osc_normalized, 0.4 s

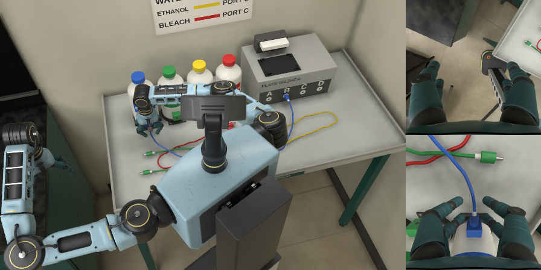R 563 -62 60, 5 -2 -100, 39 92 0, 33, tips 19 -25 131, 19 24 131, -19 24 131, -19 -24 131. L 409 367 316, 0 0 -100, 0 -100 0, 112, tips 19 66 131, 19 -66 131, -19 -66 131, -19 66 131. Base. Camera -389 349 1325, 50 -35 -79, -62 -79 -4

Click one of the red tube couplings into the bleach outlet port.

[-0.388, -0.111, 0.224, 0.011, 0.016, -0.217, 0.43, 0.001, 0.007, 0.000, 0.000, -0.010, -0.003, 0.000, -0.012, -0.003, 0.000, 0.013, -0.003, 0.003, 0.000, -0.001, 0.000, 0.000, 0.000, -1.00, 0.000, 0.000, 0.000, 0.000, 0.000, 0.000, 0.000, 0.000, 0.000, 0.000, 0.000, 0.000, 0.000, 0.000, 0.000]
